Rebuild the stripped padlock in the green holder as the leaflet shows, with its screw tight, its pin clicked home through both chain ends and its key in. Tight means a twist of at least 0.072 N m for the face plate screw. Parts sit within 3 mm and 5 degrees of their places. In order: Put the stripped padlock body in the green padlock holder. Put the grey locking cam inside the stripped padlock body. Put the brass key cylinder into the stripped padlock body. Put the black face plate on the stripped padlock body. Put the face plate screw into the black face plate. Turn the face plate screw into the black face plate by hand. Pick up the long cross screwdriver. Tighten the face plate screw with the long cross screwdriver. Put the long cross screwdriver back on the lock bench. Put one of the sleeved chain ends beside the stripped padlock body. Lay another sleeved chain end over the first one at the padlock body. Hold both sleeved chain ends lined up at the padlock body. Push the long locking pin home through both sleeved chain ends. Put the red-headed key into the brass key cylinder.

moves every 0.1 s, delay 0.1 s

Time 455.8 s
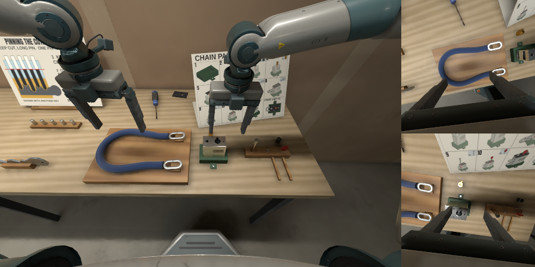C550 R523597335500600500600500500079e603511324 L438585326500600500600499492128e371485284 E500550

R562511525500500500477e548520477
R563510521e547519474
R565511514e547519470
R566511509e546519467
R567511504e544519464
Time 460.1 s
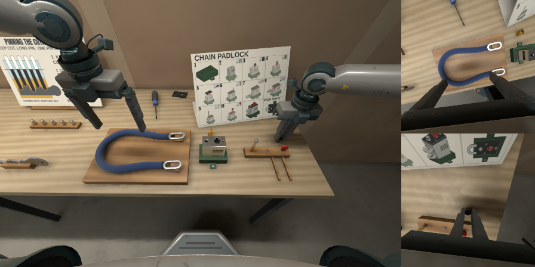C550 R579622347500600500600500499018e645535297 L437585326500600500600500492128e371485284 E500550

R458475500e476480526
R447475500e468480533
R440475499e463480536
R439476498e460479535
R439476494500499501500
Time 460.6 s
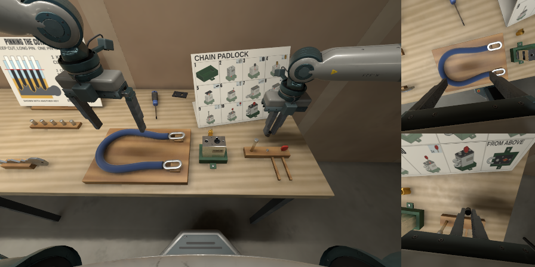C550 R563613347501600500600499499018e635527307 L437585326500600500600500492128e371485284 E500550

R440475490
R441475484
R443475479e458478523
R445476475e456476520
R446476472e456474517
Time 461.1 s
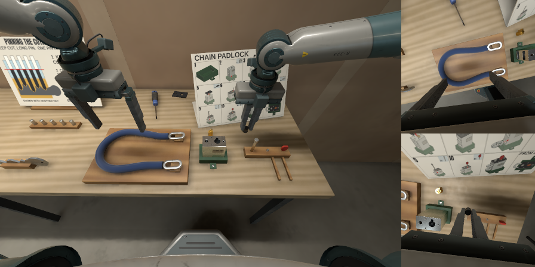C550 R537602342500600500600500500018e617518319 L438585326500600500600500492128e371485284 E500550

R449477470
R452479471
R463489476
R473499483
R486510490
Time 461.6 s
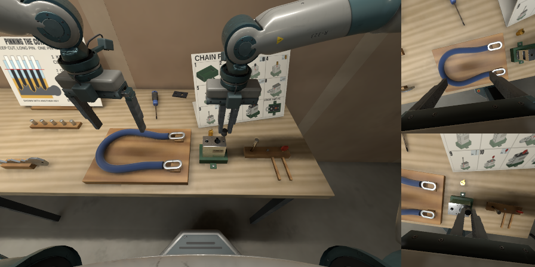C550 R517594331500600500600500500018e599508325 L438585326500600500600500492128e371485284 E500550

R495515495
R500512498
hold
R501501499
hold
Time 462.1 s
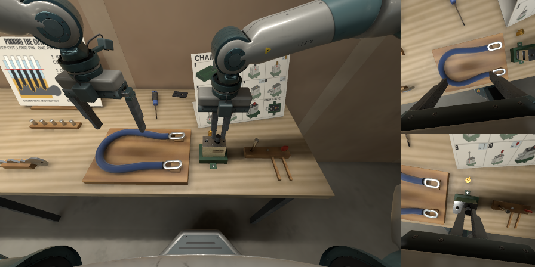C550 R513598328500600500600500500018e595510327 L438585326500600500600500492128e371485284 E500550

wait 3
R501500499
hold
hold
R501500499
R502501499
R502503498
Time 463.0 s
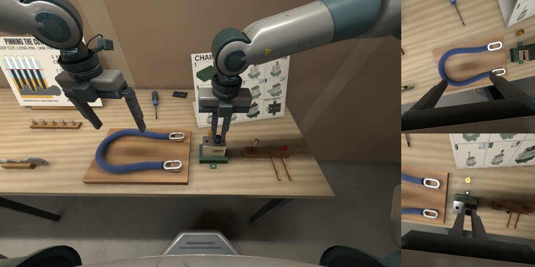C550 R513599328500600500600500500018e595510327 L438585326500600500600500492128e371485284 E500550

R501504498
R500505499
R500506499
R501506499
R502507498e498501501
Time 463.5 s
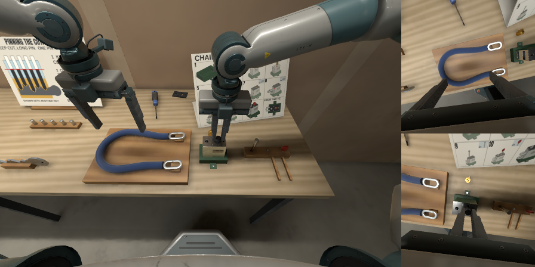C550 R513600328500600500600500500018e595511328 L438585326500600500600500492128e371485284 E500550

R502506499e498501501
R501506498e498502502
R501506498
R501506498
R502505499
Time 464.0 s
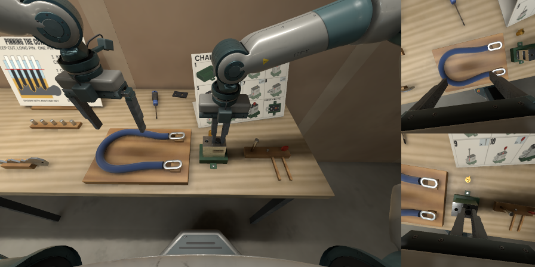C550 R513603328500600500600500500018e595512328 L438585326500600500600500492128e371485284 E500550

hold
R501499499
hold
hold
hold
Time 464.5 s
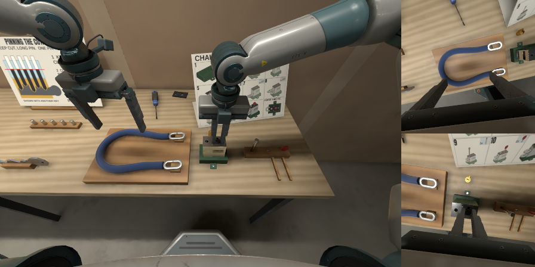C550 R513604328500600500600500500018e595513329 L438586326500600500600500492128e371485284 E500550

hold
hold
R502499498500500500513
hold
hold
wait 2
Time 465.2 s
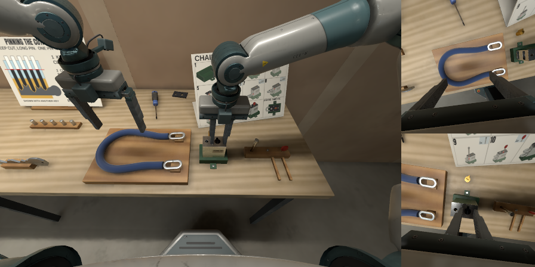C550 R513604328500600500600500500031e595513329 L438585326500600500600500492128e371485284 E500550

hold
R500493499
R500486501500501500500
R499480511501505500500
R497481524500510500500
R494486540500516500500
R492494550500520500510e487502506
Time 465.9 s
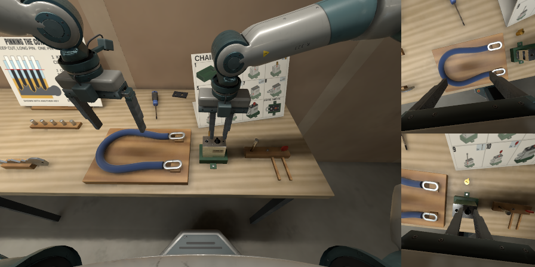C550 R513599332500600500600500496031e595511328 L438585326500600500600500492128e371485284 E500550

R493503551500520500500e484506508
R494512545501518500500
R496520531501513500500
R498526519501508500500
R499531508501504500500
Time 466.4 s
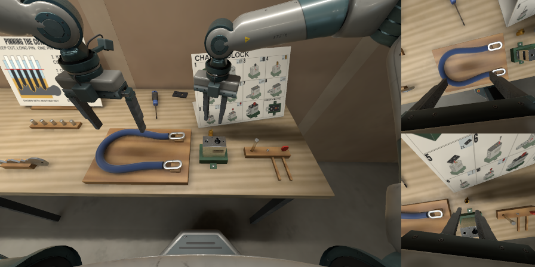C550 R509601351500600499595500469041e590513331 L438585326500600500600500492128e371485284 E500550

R500532503
R500530500
R501525499
R501516499
hold
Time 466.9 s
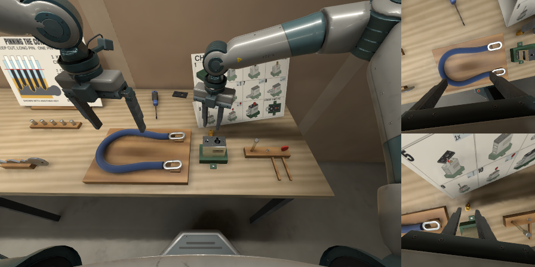C550 R509614353500600500594500466041e588521334 L438585326500600500600500492128e371485284 E500550

hold
hold
R501507499500501500500e497503502
R501515499500502500500e496507503
R501521499
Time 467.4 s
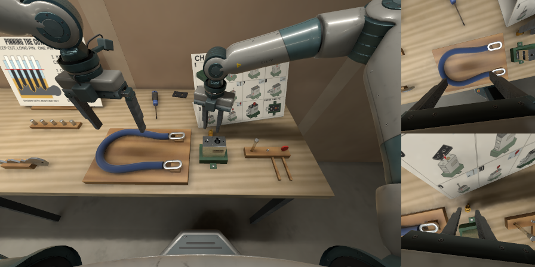C550 R509617353500600500594500466041e588522334 L438585326500600500600500492128e371485284 E500550

R500520499500502500500
R500513499
hold
R501501499
R501500499500501501460
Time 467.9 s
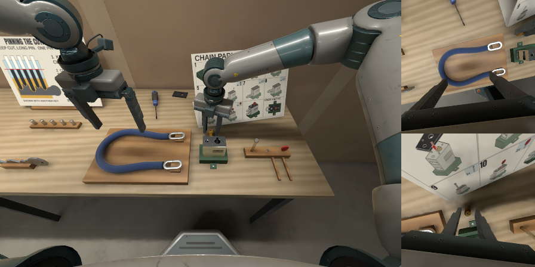C550 R509623353500600500593500464041e587526335 L438585326500600500600500492128e371485284 E500550

R501500499500501501460
R501499499500500500466
hold
hold
hold
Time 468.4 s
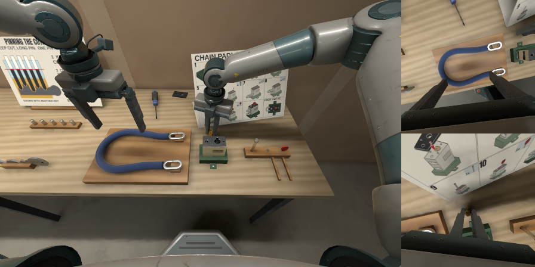C550 R509623353500600500593500463019e587526335 L438585326500600500600500492128e371485284 E500550

R500493499
R500486499
R500474500
R501464499
R502453496500499500500e505474491
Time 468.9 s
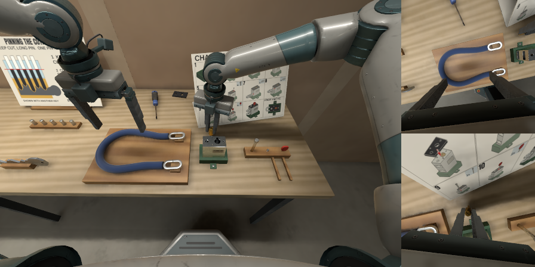C550 R509618353500600500593500463019e587524335 L438585326500600500600500492128e371485284 E500550

R502446491500497500500e507469488
R504446480500492500500e509469486
R505453468500486500500e513474486
R508467455500481500500e515481487
R509480448500477500500e515487489
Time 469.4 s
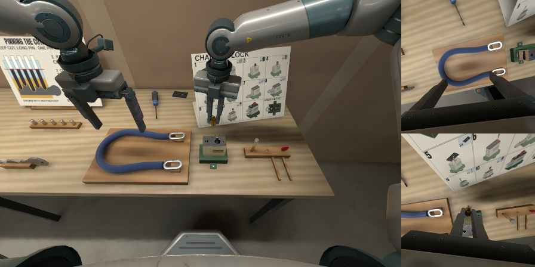C550 R510598346500600501596500474019e591512330 L438585326500600500600500492128e371485284 E500550

R509492449499478500500e512493492
R507499457499482500500
R504506472499489500500
R502511486499494500500
R501510494
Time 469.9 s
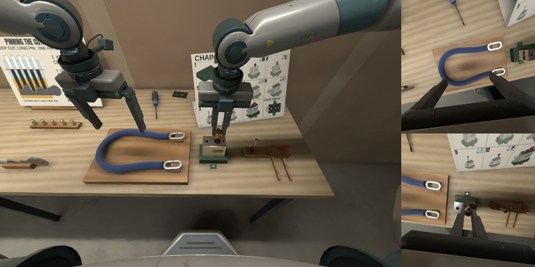C550 R513596329500600501600500499019e596508326 L438585326500600500600500492128e371485284 E500550

R501506498
hold
hold
hold
hold
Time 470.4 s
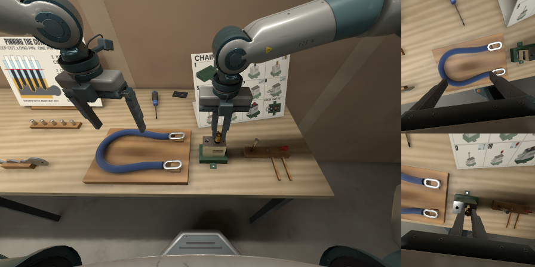C550 R513598329500600500600500500019e596510327 L438585326500600500600500492128e371485284 E500550

hold
R500500498
R500502497500501500500
R500503497
R501503498
R501502499
R501502499
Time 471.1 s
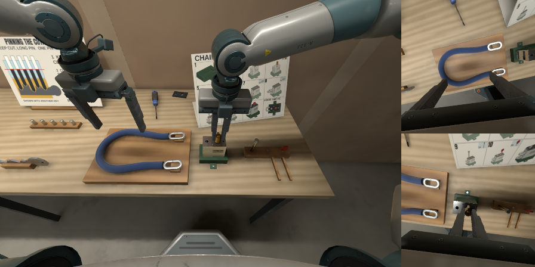C550 R513599328500600500600500500019e595510327 L438585326500600500600500492128e371485284 E500550

hold
R501502499
R501503499
R501505498
R501506498
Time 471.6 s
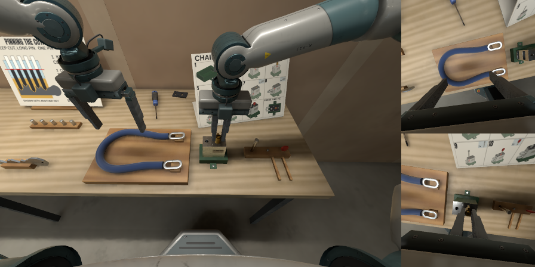C550 R513600328500600500600500500019e595511328 L438585326500600500600500492128e371485284 E500550

R501506498
R501506499
R501506499
R501507499
R501506498
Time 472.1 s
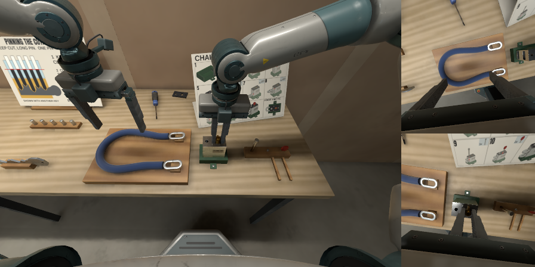C550 R513603328500600500600500500019e595513329 L438585326500600500600500492128e371485284 E500550

R501504498
R501499499
hold
hold
hold
hold
